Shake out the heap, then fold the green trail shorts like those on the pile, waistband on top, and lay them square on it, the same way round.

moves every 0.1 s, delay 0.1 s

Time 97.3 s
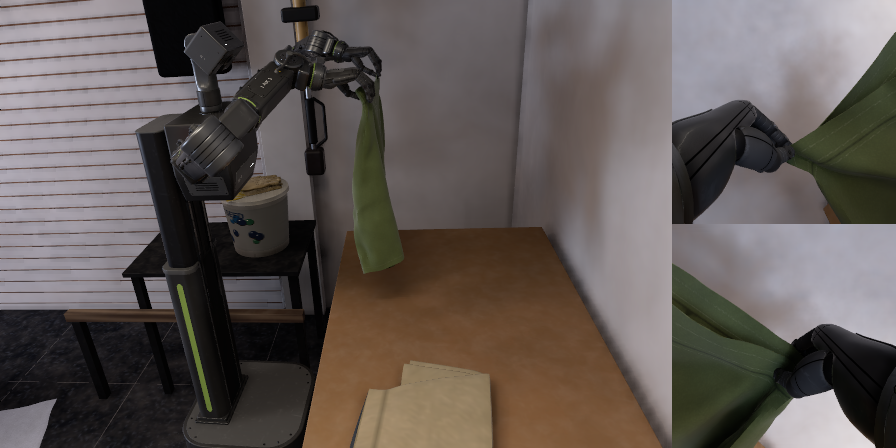C526 R510574559557582504582442507000t515542600i518553605m503548604r490546602l477548592e431577492 L521575642554582481423557527000t514459602i514453606m504459603r490461602l477459592e448572723

hold
hold
hold
hold
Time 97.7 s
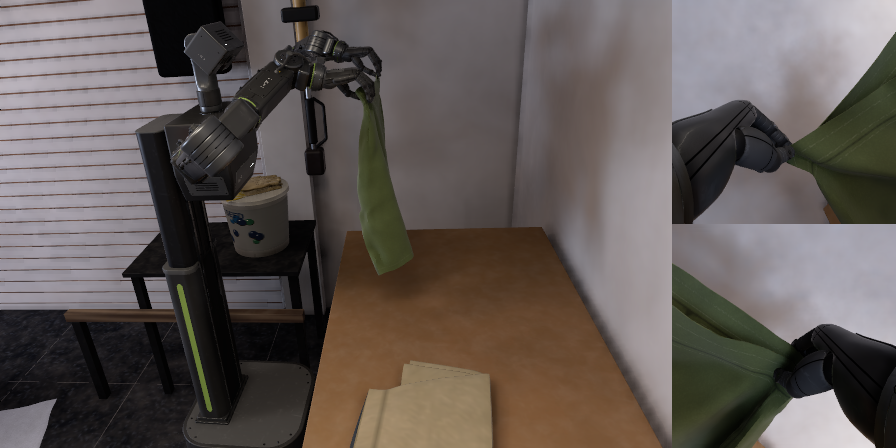C526 R510574559557582504582442507000t515542600i518553605m503548604r490546602l477548592e431577492 L521575642554582481423557527000t514459602i514453606m504459603r490461602l477459592e448572723

hold
hold
hold
hold
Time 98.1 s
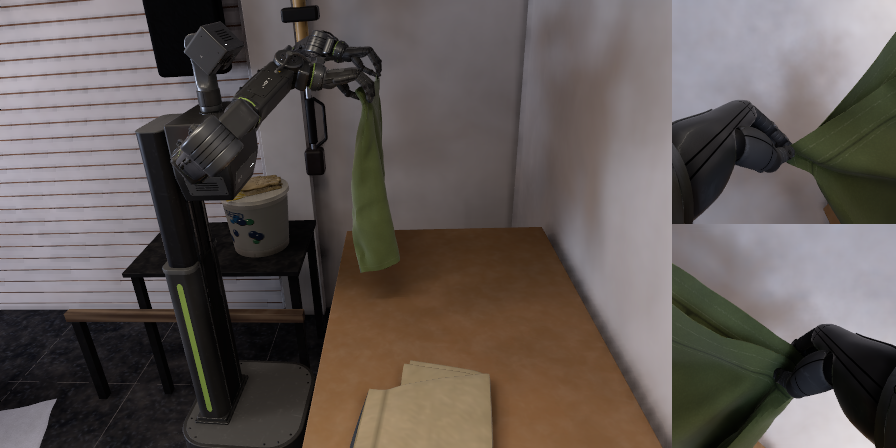C526 R510574559557582504581442507000t515542600i518553605m503548604r490546602l477548592e431577492 L521575642554582481423557527000t514459602i514453606m504459603r490461602l477459592e448572723

hold
hold
hold
hold
